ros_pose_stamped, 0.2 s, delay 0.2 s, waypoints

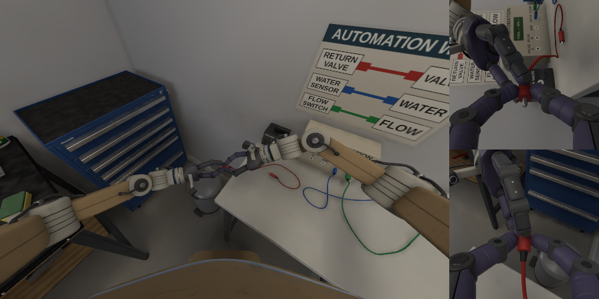R 430 -11 110, 10 81 -57, 99 -12 0, 11, tips 0 -14 147, 0 14 147. L 429 9 106, 24 -97 -1, -1 1 -100, 10, tips 0 14 146, 0 -12 146. Base. Head 0 49. Camera 96 0 591, 66 0 -75, 0 -100 0
right_pose: {position: {x: 0.4301, y: -0.0105, z: 0.1098}, orientation: {x: -0.665, y: -0.587, z: -0.345, w: 0.307}}
right_gripper: {position: 0.0114}
right_thumb: {thumb_x: 0.0000, thumb_y: -0.0138, thumb_z: 0.1466}
right_index: {index_x: 0.0000, index_y: 0.0142, index_z: 0.1469}
left_pose: {position: {x: 0.4288, y: 0.0092, z: 0.1058}, orientation: {x: -0.087, y: 0.704, z: -0.699, w: 0.083}}
left_gripper: {position: 0.0095}
left_thumb: {thumb_x: 0.0000, thumb_y: 0.0139, thumb_z: 0.1461}
left_index: {index_x: 0.0000, index_y: -0.0122, index_z: 0.1465}
base: {forward: 0.0000, left: 0.0000, turn_left: 0.000}
head: {pan: 0.000, tilt: 0.849}

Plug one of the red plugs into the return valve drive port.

right_pose: {position: {x: 0.4305, y: -0.0103, z: 0.1115}, orientation: {x: -0.665, y: -0.587, z: -0.346, w: 0.305}}
right_gripper: {position: 0.0000}
right_thumb: {thumb_x: 0.0000, thumb_y: 0.0116, thumb_z: 0.1322}
right_index: {index_x: 0.0000, index_y: -0.0209, index_z: 0.1253}
left_pose: {position: {x: 0.4249, y: 0.0243, z: 0.1084}, orientation: {x: -0.089, y: 0.705, z: -0.699, w: 0.083}}
left_gripper: {position: 0.0287}
left_thumb: {thumb_x: 0.0000, thumb_y: 0.0233, thumb_z: 0.1461}
left_index: {index_x: 0.0000, index_y: -0.0225, index_z: 0.1465}
base: {forward: -0.0002, left: -0.0001, turn_left: 0.001}
